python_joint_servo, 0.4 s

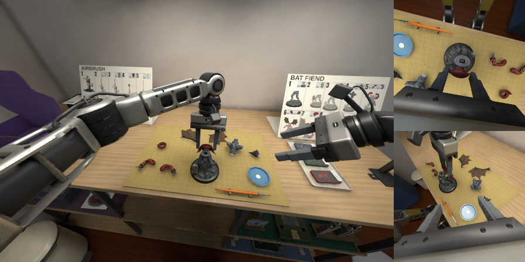R joints -5 76 17 132 101 -65 -19, 370 -233 199, 39 59 -71, 84 -55 0, 85. L joints 83 0 -81 61 91 -104 55, 450 -34 110, -25 4 -97, 13 99 0, 49. Torso joints 390. Base. Head 0 40. Camera 125 0 453, 76 0 -64, 0 -100 0
right.servo_j([-0.084, 1.323, 0.302, 2.306, 1.766, -1.142, -0.327])
right.gripper.move(0.085)
left.servo_j([1.450, -0.008, -1.408, 1.071, 1.597, -1.808, 0.961])
left.gripper.move(0.049)
torso.move(0.390)
base.move(0.000, 0.000, 0.000)
head.move(0.001, 0.701)

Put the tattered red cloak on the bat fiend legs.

left.servo_j([1.448, -0.009, -1.410, 1.071, 1.594, -1.806, 0.961])
left.gripper.move(0.044)
